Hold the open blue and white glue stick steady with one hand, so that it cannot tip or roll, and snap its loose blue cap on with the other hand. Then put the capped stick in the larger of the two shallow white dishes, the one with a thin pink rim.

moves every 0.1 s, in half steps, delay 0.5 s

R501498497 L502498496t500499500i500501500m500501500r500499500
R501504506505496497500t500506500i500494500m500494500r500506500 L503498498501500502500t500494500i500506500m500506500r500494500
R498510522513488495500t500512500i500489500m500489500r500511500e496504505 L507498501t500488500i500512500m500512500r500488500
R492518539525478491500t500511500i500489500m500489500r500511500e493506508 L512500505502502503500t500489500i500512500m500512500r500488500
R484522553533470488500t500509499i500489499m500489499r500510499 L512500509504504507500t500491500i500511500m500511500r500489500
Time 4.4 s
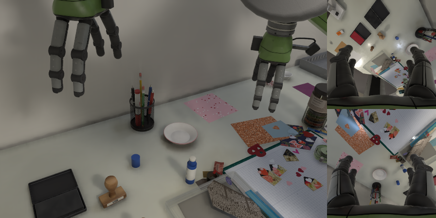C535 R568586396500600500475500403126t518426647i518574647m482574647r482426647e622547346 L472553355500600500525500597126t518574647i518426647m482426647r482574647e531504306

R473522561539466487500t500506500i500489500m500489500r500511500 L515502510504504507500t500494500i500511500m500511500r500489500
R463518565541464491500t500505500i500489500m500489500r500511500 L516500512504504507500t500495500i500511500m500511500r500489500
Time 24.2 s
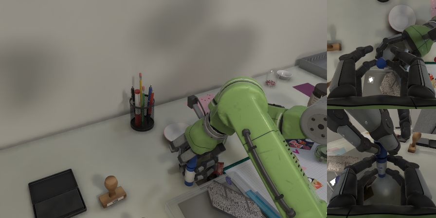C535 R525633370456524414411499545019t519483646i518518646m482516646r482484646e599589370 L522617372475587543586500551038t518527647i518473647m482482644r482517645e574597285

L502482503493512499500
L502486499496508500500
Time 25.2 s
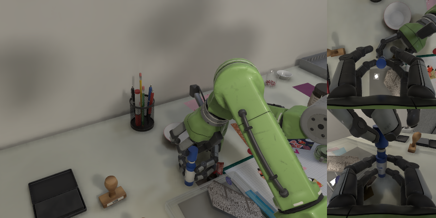C535 R525633370456524414411499545019t519483646i518518646m482516646r482484646e599589370 L522612372479590539592505539038t518527647i518473647m482482644r482517645e571594290

L502502495502500496500
L500506496
L501508497502500499500
L502510499
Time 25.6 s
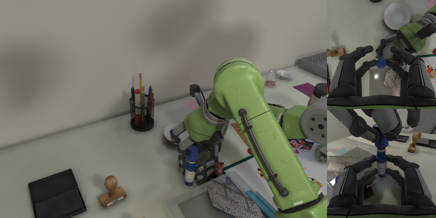C535 R525633370456524414411499545019t519483646i518518646m482516646r482484646e599589370 L522612373479590539592505539038t518527647i518473647m482482644r482517645e571594290

L502510499
L502510499
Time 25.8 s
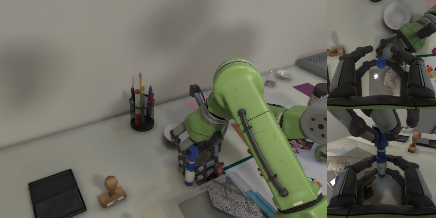C535 R525633370456524413411499545019t519483646i518518646m482516646r482484646e599589370 L523613372480590539592503539038t518527647i518473647m482482644r482517645e571594290

L501508497
L501510497
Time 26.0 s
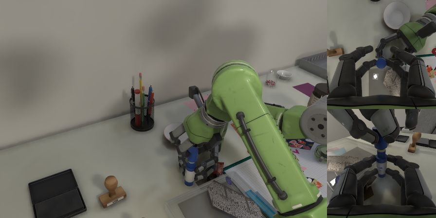C535 R525633370456524414411499545019t519483646i518518646m482516646r482484646e599589370 L522613372481590540592502539038t518527647i518473647m482482644r482517645e571594290

L501510497
L501510497
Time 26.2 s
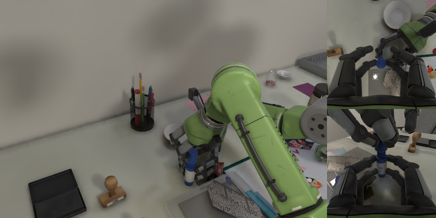C535 R525633370456524414411499545019t519483646i518518646m482516646r482484646e599589370 L522615372481590540592502540038t518527647i518473647m482482644r482517645e571594289

Ri501473488m501473486r501524489 L501508497
L501508497
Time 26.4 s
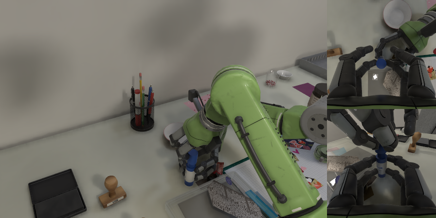C535 R525633370456524414411499545019t519483646i518518646m482516646r482484646e599589370 L522616372481590540592502539038t518527647i518473647m482483644r482517645e571595289

L502508496
L502508496
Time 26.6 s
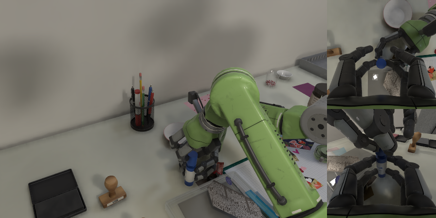C535 R525633370456524414411499545019t519483646i518518646m482516646r482484646e599589370 L522617372481590540592502539038t518527647i518473647m482483644r482517645e571595289

L502510499
L502510499
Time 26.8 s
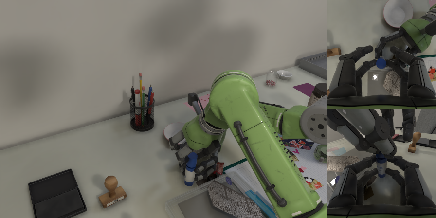C535 R525633370456524414411499545019t519483646i518518646m482516646r482484646e599589370 L522618372481590540592502539038t518527647i518473647m482483644r482517645e571595288

L502512496
hold
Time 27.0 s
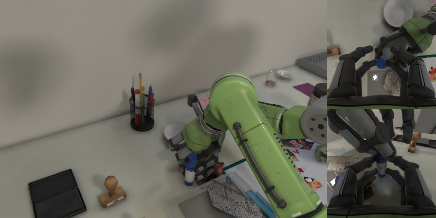C535 R525633370456524414411499545019t519483646i518518646m482516646r482484646e599589370 L522619372481590540592502539038t518527647i518473647m482483644r482517645e572595288

hold
hold
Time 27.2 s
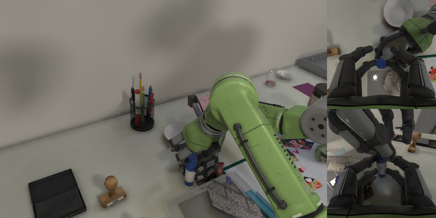C535 R525633370456524414411499545019t519483646i518518646m482516646r482484646e599589370 L522619372480589540592502539038t518527647i518473647m482482644r482517644e572595288

L501502497
L501496497
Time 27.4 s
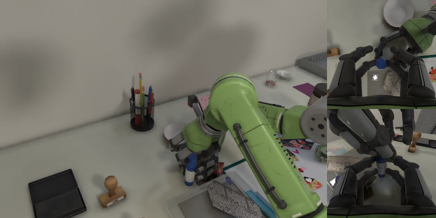C535 R525633370456524414411499545019t519483646i518518646m482516646r482484646e599589371 L522619372480589540592502539038t518527647i518473647m482483644r482517644e572595288

L501494497
L501492497
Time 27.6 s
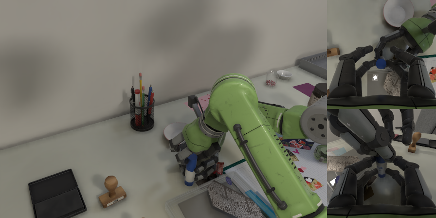C535 R525633370456524414411499545019t519483646i518518646m482516646r482484646e599589371 L522619372480589540592502539038t518527647i518473647m482482644r482517644e572595288

hold
hold
